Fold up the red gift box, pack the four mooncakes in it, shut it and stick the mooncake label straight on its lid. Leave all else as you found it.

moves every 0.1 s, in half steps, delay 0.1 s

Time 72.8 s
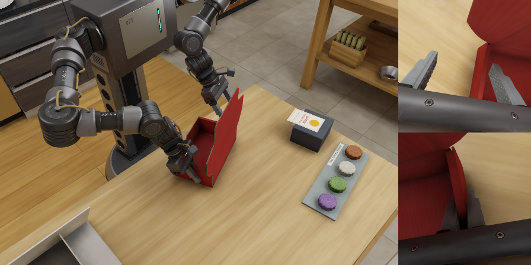C547 R487730411549585479459501409009e397656406 L518712473547585477456500410078e515617523

R472462503500550500500 L622508583502504504500
R460480506500568502500e562458513 L620508584502504504500
R456492503500576502500e583434523 L619510582502506504500
R456500501498578500500e598420536 L617510582502506504500
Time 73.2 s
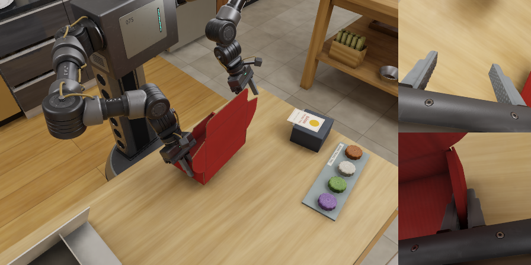C547 R480724412536585461426501433009e407646408 L544714491543587477453500412078e541617548

R458508501498572500500e599426544 L613508576502506504500
R468524501498550500500e576454536 L596506566e564532610
R482540500500526502500e551482525 L572504549500502502500
R492540497500510502500e532498515 L539504526
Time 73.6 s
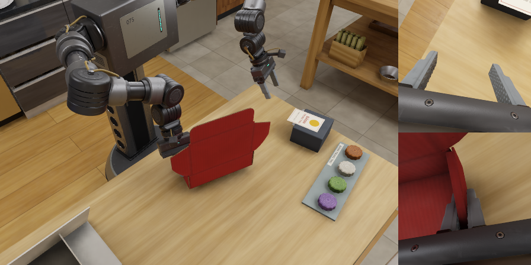C547 R475727412521584450408501462009e419637413 L562715503541588476450500413078e551619564

R498526496e517498508 L515500508
R498516498e508502503
R498512502 L498498500
hold
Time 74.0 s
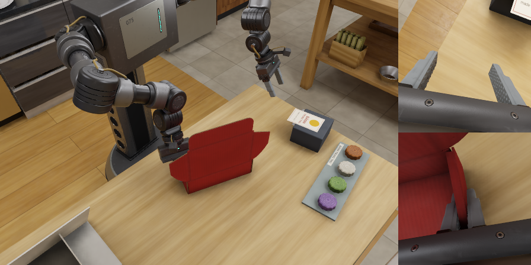C547 R474732411519584450407500464009e424637415 L565716505540588476450500413078e555622571

hold
hold
hold
hold
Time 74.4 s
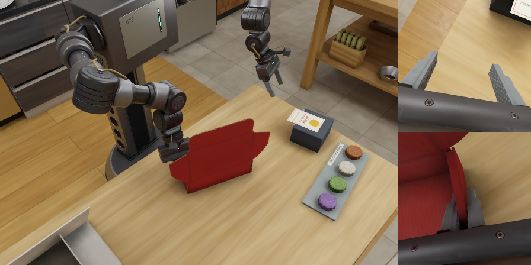C547 R474732412519585451407500464009e423637415 L565716505540588476450500413078e555622570

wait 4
R500500500500500500500
hold
hold
hold
R500500500500500500521 L525500511500502500500
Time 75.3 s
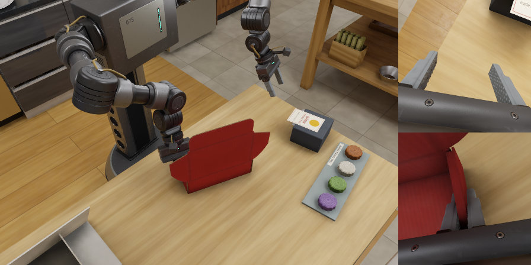C547 R474732412519585451407500464009e423637415 L565716505540588476450500413078e555622571

R500496500 L555502526502504502500
R497472506498500500500 L593508544502504502500e531536579
R496442517498498500500 L617510556502504502500e532546591
R496410537504490500500 L632510564500506504500e526542590
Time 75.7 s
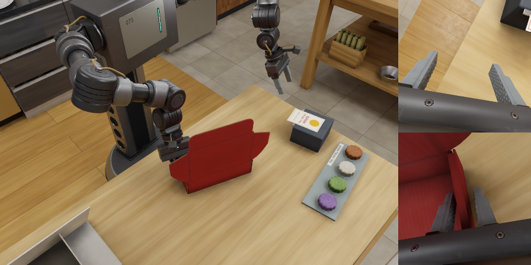C547 R473727413519585451407500464030e423633416 L581717512539589477448501415078e559627583

R498398553512478499500e454414507 L634508566500506504500e519542580
R503422570524456497500e422440488 L632506566500506502500e513540563
R511462579534438496500e402486470 L632508564502506502500
R515492579538432496500 L633508562502506502500
